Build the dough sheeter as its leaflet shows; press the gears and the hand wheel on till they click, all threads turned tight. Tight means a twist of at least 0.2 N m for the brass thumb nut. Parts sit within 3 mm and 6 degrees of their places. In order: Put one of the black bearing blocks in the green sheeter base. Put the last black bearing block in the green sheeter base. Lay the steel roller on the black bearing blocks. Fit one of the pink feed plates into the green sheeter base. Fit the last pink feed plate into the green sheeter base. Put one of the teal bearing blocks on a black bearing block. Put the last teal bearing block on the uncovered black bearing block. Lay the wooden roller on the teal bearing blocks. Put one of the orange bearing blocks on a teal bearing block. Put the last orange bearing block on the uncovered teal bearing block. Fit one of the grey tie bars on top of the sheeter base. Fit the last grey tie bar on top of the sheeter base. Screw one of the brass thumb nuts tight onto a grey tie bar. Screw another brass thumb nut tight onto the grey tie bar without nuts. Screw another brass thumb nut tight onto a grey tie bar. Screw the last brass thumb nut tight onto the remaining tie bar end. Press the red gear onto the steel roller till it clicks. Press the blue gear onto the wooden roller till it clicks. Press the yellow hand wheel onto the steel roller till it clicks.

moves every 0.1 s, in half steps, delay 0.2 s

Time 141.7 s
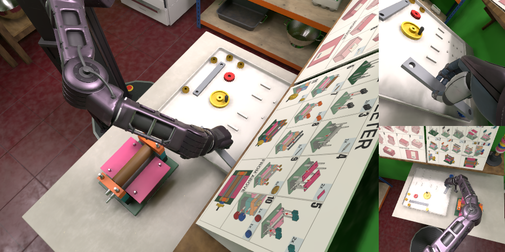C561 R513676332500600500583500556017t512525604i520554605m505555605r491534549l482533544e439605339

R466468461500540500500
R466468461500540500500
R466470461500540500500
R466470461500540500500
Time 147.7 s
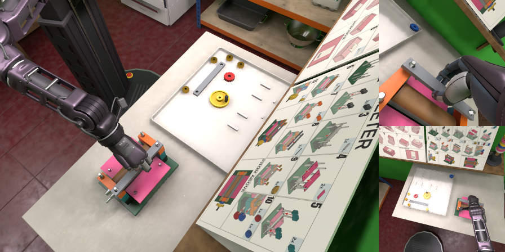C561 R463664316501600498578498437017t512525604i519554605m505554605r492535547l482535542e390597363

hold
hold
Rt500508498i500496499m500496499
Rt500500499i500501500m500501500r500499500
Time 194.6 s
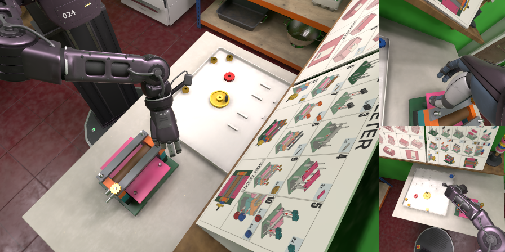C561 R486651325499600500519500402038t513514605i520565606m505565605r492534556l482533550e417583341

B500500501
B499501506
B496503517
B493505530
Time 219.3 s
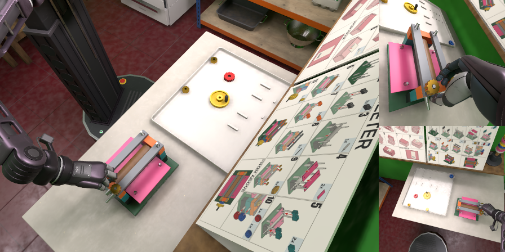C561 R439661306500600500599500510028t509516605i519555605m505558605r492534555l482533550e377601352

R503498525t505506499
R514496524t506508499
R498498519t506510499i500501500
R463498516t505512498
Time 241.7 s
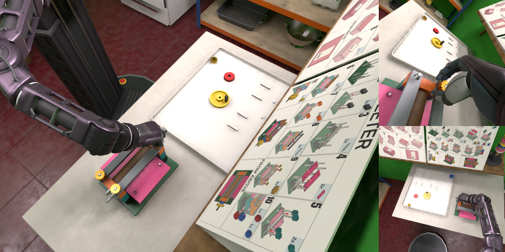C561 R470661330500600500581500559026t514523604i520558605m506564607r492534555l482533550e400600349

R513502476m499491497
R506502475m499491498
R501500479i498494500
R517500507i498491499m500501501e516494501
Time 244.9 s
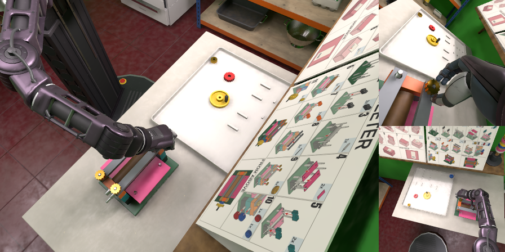C561 R476661329500600500581500558027t509516605i519555605m505558605r492534555l482533550e407600349

R490498525t505505499i500503500
R499496530t506507499
R488496517t507510499
R461496492t506512499
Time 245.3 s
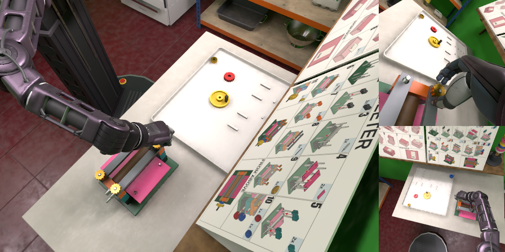C561 R474662332500600500581500559033t512513605i519558605m505559605r492534555l482533550e403600349

R456498482t503511498
R481500485t500502500
R506502488t497498500m500496499
R514502482t497496501m500493498
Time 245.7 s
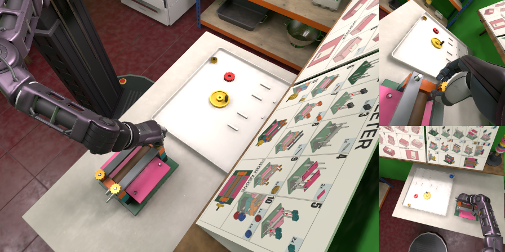C561 R469661330501600500581500559024t516524603i519558605m505565606r492534555l482533550e398599349

R514500478m500492499
R515500475m500491498e534498501
R510500475m499491498
R502500472i499495500m499492498
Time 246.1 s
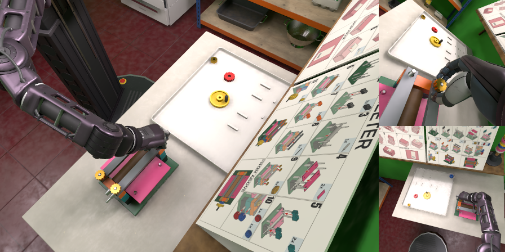C561 R473661327500600501581499559028t513520604i521564606m506560606r492534555l482533550e404600349

R507502492i499492499m500497499
R527500524i499489499m500502501
R531500541i499489499m500504501
R510498531i500496500
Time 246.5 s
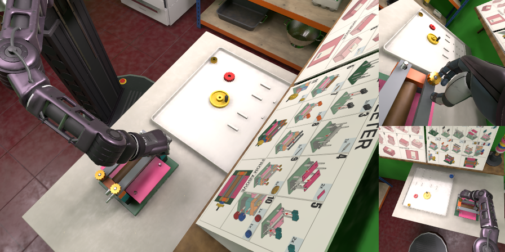C561 R476661327500600500581500559024t513520604i520557605m505556605r492534555l482533550e408600349

R489498519i500501500
R485498519t503505500i500503500
R490498525t505506500i500503500
R500498527t506507499
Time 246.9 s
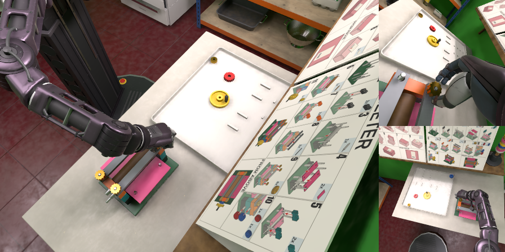C561 R475662330500600500581500558030t508515605i520557605m505558605r492534555l482533550e405599349

R488498517t507510499
R460498495t506512498
R456498482t503512498
R479498484t500503500
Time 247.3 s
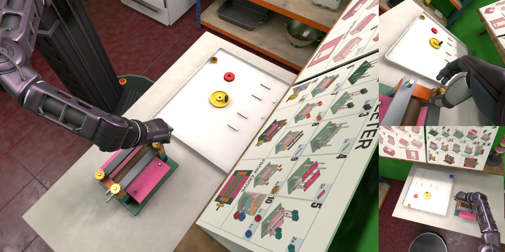C561 R470661331500600500581500559024t515522604i520558605m505560605r492534555l482533550e400599349

R507500488t498497501m500496499
R514502482t497496501m500493498
R515500477m499492498
R515500477t499498500m499491498
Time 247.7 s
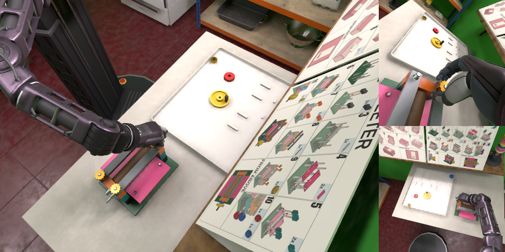C561 R471661329500600500581500559028t513521604i520560605m506564606r492534555l482533550e401599349

R512500474m499490498
R502500472i499495499m500492498
R507500492i499492499m500498499
R527500524i498489499m500503501
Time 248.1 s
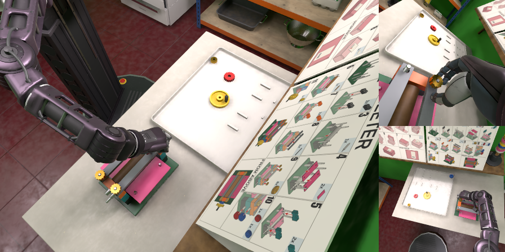C561 R473661324500600500581499559028t513520604i521566606m505555604r492534555l482533550e407601349

R529498542i498488498m500504501
R511498532i499495499
R491498518i501501500
R485498519t503505500i501504501
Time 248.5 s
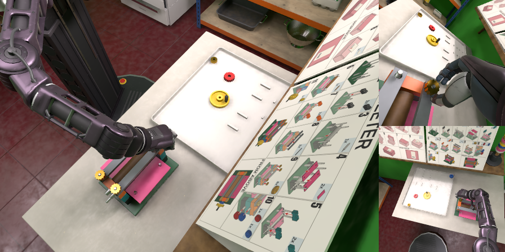C561 R476661329500600500581500558028t509516605i519555604m505558605r492534555l482533550e407600349

R490498525t505506500
R499498530t507507499
R488496517t507510499
R462496494t507513499
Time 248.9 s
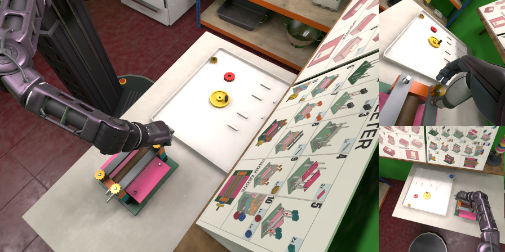C561 R474662332500600500581500558033t509512605i520558605m505558605r492534555l482533550e403600349

R456498482t504512499
R481500483t500502500
R505502487t498497500
R514502482t497495500m500493499e529498499
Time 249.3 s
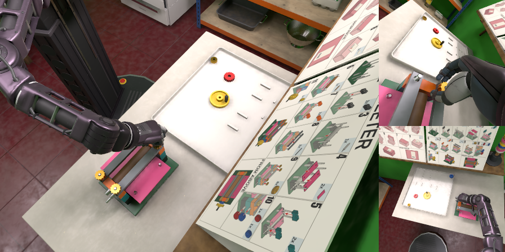C561 R469661330501600500581500559024t516525604i520558605m505564606r492534555l482533550e398599349

R515500486m499492498
R518500496m499490498
R515500504m499490498
R509500505
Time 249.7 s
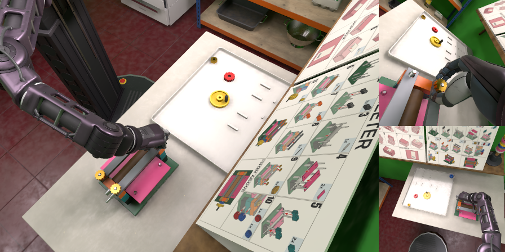C561 R472661328500600500581500559028t513520604i520560606m505561606r492534555l482533550e403599349

hold
Rm500497499
Rm500498499
R499498503t499503501i500495500m500499500
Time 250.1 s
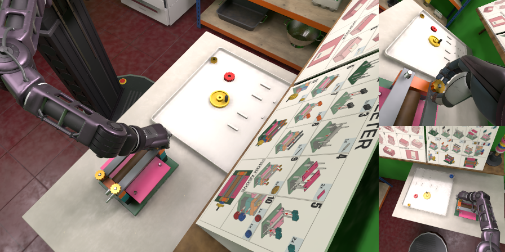C561 R473662329500600500581500559024t513520604i520559605m505556605r492534555l482533550e404599349

Rt499504500m501500500
R499500503t500504500i500495500m500501500
R499500503t501508498i499496499m500496499
R499500503500504500500t503524491i498489496m499488495r500500498l500500499
R499500503500516500500t505536483i497482493m499482492l500500498
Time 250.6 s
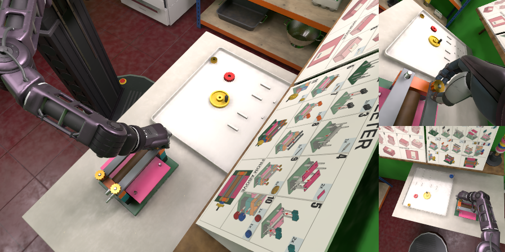C561 R473662329500600500581500559022t513521605i520556606m505556605r492534555l482533550e404599349

R499498503500530500500r500500497
R502498504500540500500t505535483i497481493m500482492l501500498
R502498504500542500500t506538479i497479491m500481490r500500498l501500498
R501498502500542500500t506539478m500480490r500500498
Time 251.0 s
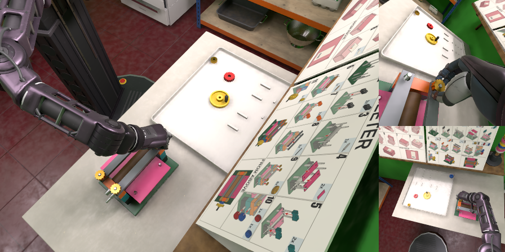C561 R473662329500600500588500547018t512524604i520555605m504554604r492534553l482533548e399599349

R501498502500540500500t507540478r500500498l500500498
R499498503500542500500t508540478r500500498l500500498
R499498503499542498500t510538479i498480492m497480490r500500498
R500498500499542498500t511537481i498482493m498481491r500501498l500501498
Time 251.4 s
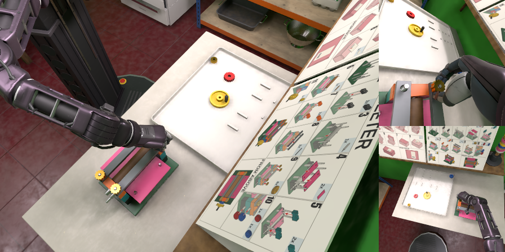C561 R473662329500600500598500520018t508524604i519554605m506554605r492534551l482533546e393598349

R501498502500540500500t512535482i497483493
R501498502500542500500t512532485i495486495m496483492
R501498502500542500500t512529487i495486495m502486493r499501499l500501499
R502498504500542500500t512528488m503489495
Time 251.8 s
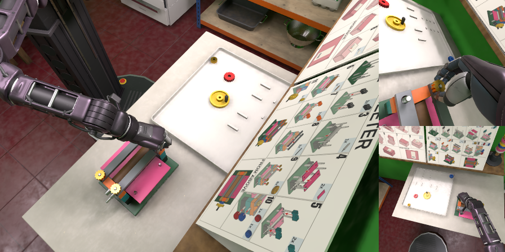C561 R473662329500600500600500492015t508525604i522553605m501552604r492534548l482534543e389598349

R502498504501542502500t511526489m502489495
R501498506501542502500t511525490i497486495m500490495r500501499
R501498506500542500500t512525490
R501498506500544500500
